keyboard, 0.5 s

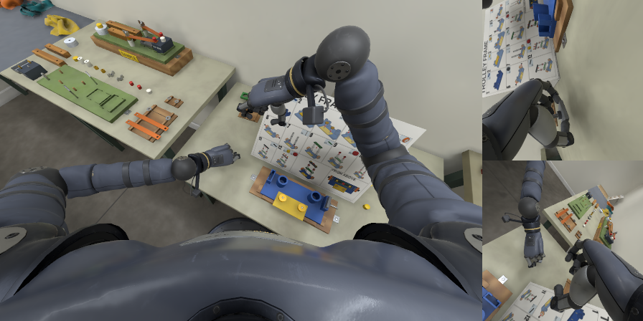R 53 350 296, 2 99 10, -96 -1 28, 30, tips 16 15 107, 16 78 108, 6 43 74, -10 40 66, -22 39 59. L -63 592 335, 1 68 73, -100 3 -1, 22, tips 16 -21 107, 17 -72 108, 6 -44 64, -9 -41 58, -21 -40 52. Base. Head 0 63. Camera 612, 0 89 45, 100 0 0

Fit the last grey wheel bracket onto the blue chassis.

R> x1 L> d23 r15 s16 k12 q10 l2 x15 ring -1 -2 -1 little 0 0 -1
